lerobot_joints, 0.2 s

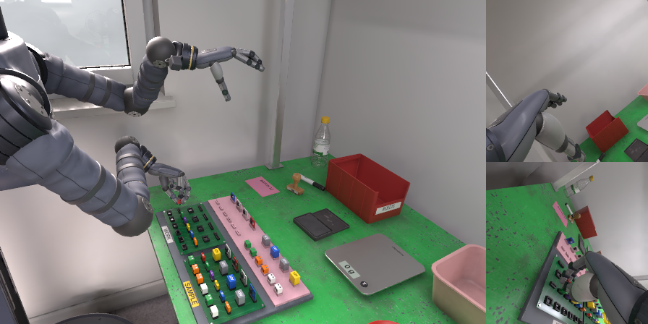R joints 32 -8 -79 84 -21 -115 66, 413 61 811, 6 -45 -89, 98 -12 13, 0, tips 13 46 122, 23 50 123, 7 60 126, -10 43 56, -22 42 51. L joints 60 13 -50 117 4 -83 47, 587 -26 1191, 64 -18 -74, -72 20 -67, 96, tips 15 12 123, 21 -106 124, 4 -106 125, -13 -107 122, -28 -104 102. Torso joints 724. Base. Camera 164 -823 1421, 42 78 -46, 89 -46 3
{"right_j1.pos": 31.6, "right_j2.pos": -8.5, "right_j3.pos": -78.9, "right_j4.pos": 84.5, "right_j5.pos": -20.5, "right_j6.pos": -115.2, "right_j7.pos": 66.0, "right_grip.pos": 0, "right_thumb_x.pos": 13.0, "right_thumb_y.pos": 46.0, "right_thumb_z.pos": 122.0, "right_index_x.pos": 22.9, "right_index_y.pos": 49.8, "right_index_z.pos": 123.3, "right_middle_x.pos": 7.4, "right_middle_y.pos": 59.6, "right_middle_z.pos": 126.5, "right_ring_x.pos": -10.0, "right_ring_y.pos": 43.1, "right_ring_z.pos": 55.9, "right_little_x.pos": -22.0, "right_little_y.pos": 41.7, "right_little_z.pos": 50.7, "left_j1.pos": 59.8, "left_j2.pos": 13.2, "left_j3.pos": -49.8, "left_j4.pos": 116.7, "left_j5.pos": 3.8, "left_j6.pos": -82.6, "left_j7.pos": 47.1, "left_grip.pos": 100, "left_thumb_x.pos": 15.0, "left_thumb_y.pos": 12.0, "left_thumb_z.pos": 123.1, "left_index_x.pos": 21.1, "left_index_y.pos": -105.7, "left_index_z.pos": 124.2, "left_middle_x.pos": 4.0, "left_middle_y.pos": -106.2, "left_middle_z.pos": 125.3, "left_ring_x.pos": -12.6, "left_ring_y.pos": -106.9, "left_ring_z.pos": 121.5, "left_little_x.pos": -28.2, "left_little_y.pos": -104.4, "left_little_z.pos": 102.2, "t1.pos": 724.5, "forward.pos": 0.0, "left.pos": 0.0, "turn_left.pos": 0.0}

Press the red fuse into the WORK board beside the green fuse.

{"right_j1.pos": 29.8, "right_j2.pos": -8.9, "right_j3.pos": -76.3, "right_j4.pos": 85.6, "right_j5.pos": -23.9, "right_j6.pos": -115.2, "right_j7.pos": 62.8, "right_grip.pos": 1, "right_thumb_x.pos": 15.2, "right_thumb_y.pos": 54.0, "right_thumb_z.pos": 118.9, "right_index_x.pos": 22.1, "right_index_y.pos": 47.5, "right_index_z.pos": 122.3, "right_middle_x.pos": 5.9, "right_middle_y.pos": 46.3, "right_middle_z.pos": 119.4, "right_ring_x.pos": -10.1, "right_ring_y.pos": 43.3, "right_ring_z.pos": 55.9, "right_little_x.pos": -21.7, "right_little_y.pos": 41.7, "right_little_z.pos": 50.6, "left_j1.pos": 59.8, "left_j2.pos": 13.2, "left_j3.pos": -49.8, "left_j4.pos": 116.6, "left_j5.pos": 3.8, "left_j6.pos": -82.6, "left_j7.pos": 47.0, "left_grip.pos": 100, "left_thumb_x.pos": 15.0, "left_thumb_y.pos": 12.0, "left_thumb_z.pos": 123.1, "left_index_x.pos": 21.1, "left_index_y.pos": -105.7, "left_index_z.pos": 124.2, "left_middle_x.pos": 4.0, "left_middle_y.pos": -106.2, "left_middle_z.pos": 125.3, "left_ring_x.pos": -12.6, "left_ring_y.pos": -106.9, "left_ring_z.pos": 121.5, "left_little_x.pos": -28.2, "left_little_y.pos": -104.4, "left_little_z.pos": 102.2, "t1.pos": 724.3, "forward.pos": 0.0, "left.pos": 0.0, "turn_left.pos": 0.0}
